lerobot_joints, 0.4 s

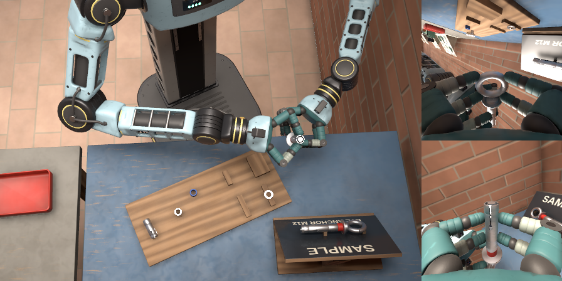R joints 20 34 -49 116 -143 12 -70, 483 51 219, 57 82 -2, 77 -54 -33, 14, tips 19 -15 108, 19 15 108, -19 15 108, -19 -16 108. L joints 13 49 -43 111 120 -23 -158, 453 40 139, 39 -90 -18, 89 42 -19, 33, tips 19 25 110, 19 -24 110, -19 -21 110, -19 21 109. Torso joints 700. Base. Camera 708 -297 1228, -30 15 -94, 44 90 0
{"right_j1.pos": 20.3, "right_j2.pos": 33.6, "right_j3.pos": -49.4, "right_j4.pos": 115.6, "right_j5.pos": -143.4, "right_j6.pos": 12.0, "right_j7.pos": -69.7, "right_grip.pos": 13, "right_thumb_x.pos": 18.6, "right_thumb_y.pos": -15.4, "right_thumb_z.pos": 107.7, "right_index_x.pos": 18.6, "right_index_y.pos": 15.0, "right_index_z.pos": 107.6, "right_middle_x.pos": -18.6, "right_middle_y.pos": 14.7, "right_middle_z.pos": 107.8, "right_ring_x.pos": -18.6, "right_ring_y.pos": -15.5, "right_ring_z.pos": 107.6, "left_j1.pos": 12.9, "left_j2.pos": 49.2, "left_j3.pos": -42.8, "left_j4.pos": 110.9, "left_j5.pos": 120.2, "left_j6.pos": -23.5, "left_j7.pos": -158.3, "left_grip.pos": 29, "left_thumb_x.pos": 18.7, "left_thumb_y.pos": 24.7, "left_thumb_z.pos": 109.6, "left_index_x.pos": 18.6, "left_index_y.pos": -24.3, "left_index_z.pos": 110.0, "left_middle_x.pos": -18.6, "left_middle_y.pos": -21.4, "left_middle_z.pos": 110.0, "left_ring_x.pos": -18.6, "left_ring_y.pos": 20.9, "left_ring_z.pos": 108.9, "t1.pos": 700.2, "forward.pos": 0.0, "left.pos": 0.0, "turn_left.pos": 0.0}

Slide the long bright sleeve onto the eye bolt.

{"right_j1.pos": 20.2, "right_j2.pos": 33.7, "right_j3.pos": -49.4, "right_j4.pos": 115.7, "right_j5.pos": -143.5, "right_j6.pos": 12.1, "right_j7.pos": -69.7, "right_grip.pos": 19, "right_thumb_x.pos": 18.6, "right_thumb_y.pos": -19.7, "right_thumb_z.pos": 108.1, "right_index_x.pos": 18.6, "right_index_y.pos": 19.5, "right_index_z.pos": 108.3, "right_middle_x.pos": -18.6, "right_middle_y.pos": 19.3, "right_middle_z.pos": 107.9, "right_ring_x.pos": -18.6, "right_ring_y.pos": -19.9, "right_ring_z.pos": 107.7, "left_j1.pos": 12.9, "left_j2.pos": 49.3, "left_j3.pos": -42.8, "left_j4.pos": 111.0, "left_j5.pos": 120.2, "left_j6.pos": -23.4, "left_j7.pos": -158.3, "left_grip.pos": 16, "left_thumb_x.pos": 18.7, "left_thumb_y.pos": 14.3, "left_thumb_z.pos": 105.2, "left_index_x.pos": 18.6, "left_index_y.pos": -6.2, "left_index_z.pos": 98.1, "left_middle_x.pos": -17.6, "left_middle_y.pos": -9.2, "left_middle_z.pos": 103.8, "left_ring_x.pos": -17.6, "left_ring_y.pos": 5.9, "left_ring_z.pos": 96.9, "t1.pos": 700.3, "forward.pos": 0.1, "left.pos": -0.2, "turn_left.pos": 0.0}
